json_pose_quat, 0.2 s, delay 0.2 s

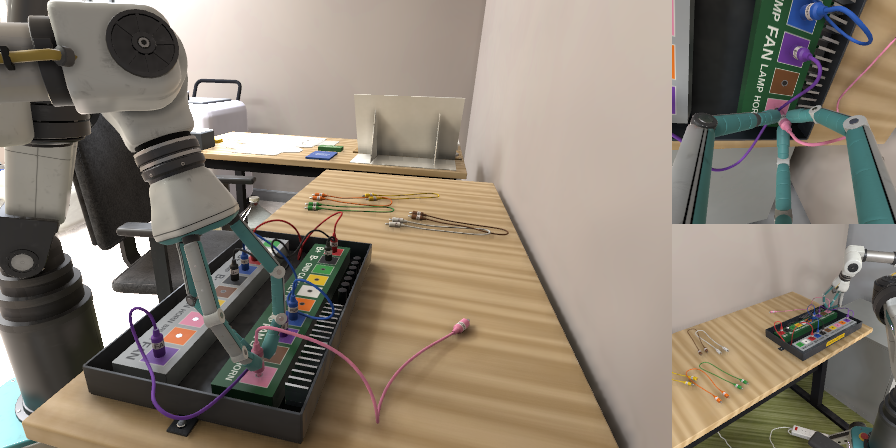R 278 -543 63, 25 -30 -92, 50 -77 39, 8, tips 0 -11 198, 8 5 198, -10 5 199. Base. Camera 187 -887 346, 44 82 -36, 89 -46 2
{"arm": {"position": [0.278, -0.543, 0.063], "rotation": [0.184, 0.938, 0.284, 0.078], "gripper": 0.008, "thumb": [0.000, -0.011, 0.198], "index": [0.008, 0.005, 0.198], "middle": [-0.010, 0.005, 0.199]}, "base": [0.000, 0.000, 0.000]}

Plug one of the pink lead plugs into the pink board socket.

{"arm": {"position": [0.279, -0.541, 0.060], "rotation": [0.183, 0.938, 0.284, 0.078], "gripper": 0.009, "thumb": [0.000, 0.004, 0.192], "index": [-0.013, -0.007, 0.188], "middle": [0.012, -0.006, 0.189]}}
